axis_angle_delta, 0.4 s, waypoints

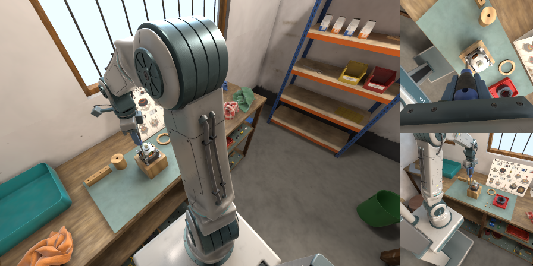R 472 21 301, 0 0 -100, 92 -38 0, 31. Base. Camera -15 99 780, 53 -43 -73, -63 -77 0

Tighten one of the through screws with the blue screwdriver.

position: 0.1 -0.1 0.1; rotation: 0.00 0.00 1.00 47.1; gripper: 2.1
base: 0.0 0.0 0.0
